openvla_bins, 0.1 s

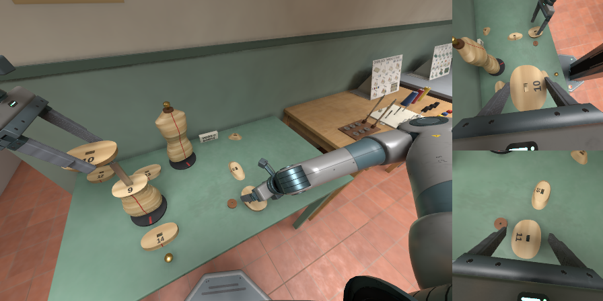R 123 176 670, -25 36 90, 83 -40 39, 114. L -343 7 395, 41 52 75, 37 66 -66, 93. Base. Camera 669, 0 -70 -71

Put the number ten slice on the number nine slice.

128 128 128 128 128 128 228 129 131 133 128 128 128 173 128 128 128
